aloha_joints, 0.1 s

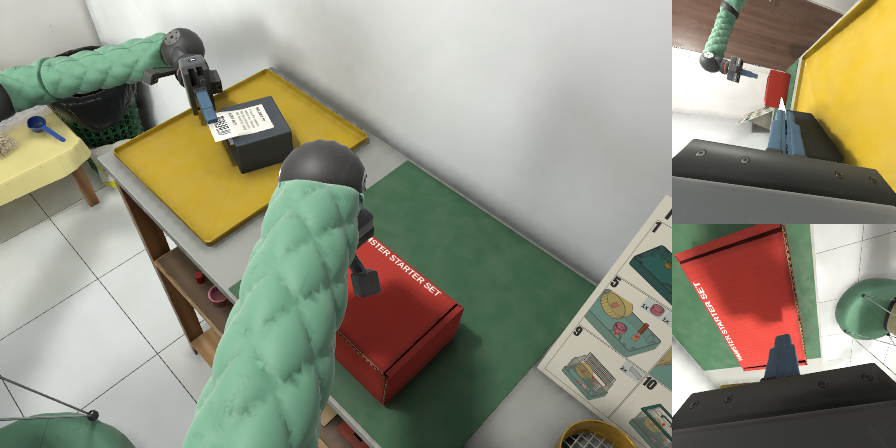R joints -20 119 32 118 118 -77 -52, 629 -396 155, 10 8 -99, -99 -3 -10, 0. L joints 64 45 -56 102 146 -64 23, 729 68 82, -30 -94 -14, 4 13 -99, 0. Torso joints 452. Base. Camera 374 -704 750, 42 48 -77, 75 -66 -1
[1.111, 0.783, -0.980, 1.773, 2.544, -1.108, 0.407, 0.00, -0.345, 2.078, 0.556, 2.060, 2.060, -1.352, -0.916, 0.00, 0.452, 0.000, 0.000, 0.000]

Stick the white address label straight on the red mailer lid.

[1.137, 0.775, -0.973, 1.764, 2.543, -1.115, 0.438, 0.00, -0.409, 2.125, 0.598, 1.972, 2.148, -1.345, -0.969, 0.00, 0.453, 0.000, 0.000, 0.000]
